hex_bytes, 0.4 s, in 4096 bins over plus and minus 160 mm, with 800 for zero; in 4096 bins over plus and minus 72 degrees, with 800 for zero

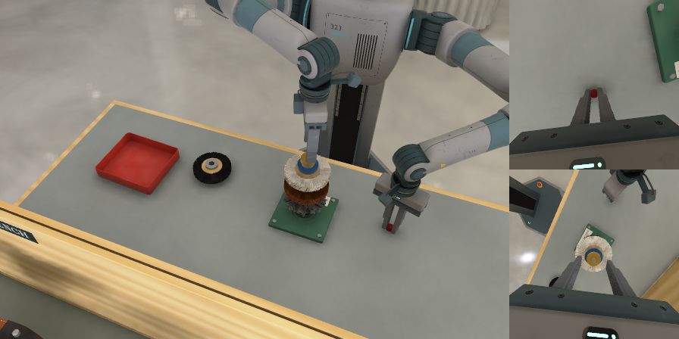R 111 811 805, 0 100 0, -1 0 -100, 60. L 343 1068 749, 0 100 1, -79 -1 62, 17. Base. Camera 1082, -2 74 67, 100 3 0

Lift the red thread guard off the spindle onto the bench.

7E08007FE80080080087E7FF7FD804800800800FFF800800800
